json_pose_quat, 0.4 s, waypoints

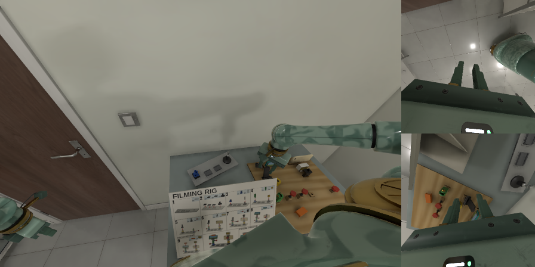R 292 -457 1073, 0 1 -100, 92 39 0, 39. L 456 447 979, 1 -1 -100, -64 -77 0, 22. Base. Camera 93 -35 1607, 68 -31 -67, -41 -91 0
{"right": {"position": [0.292, -0.457, 1.073], "rotation": [0.003, -0.551, -0.835, -0.002], "gripper": 0.039}, "left": {"position": [0.456, 0.447, 0.979], "rotation": [0.002, 0.940, -0.342, 0.004], "gripper": 0.022}, "base": [0.000, 0.000, 0.000]}

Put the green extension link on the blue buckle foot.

{"right": {"position": [0.212, -0.509, 1.016], "rotation": [0.006, -0.740, -0.672, -0.003]}, "left": {"position": [0.457, 0.447, 0.979]}}
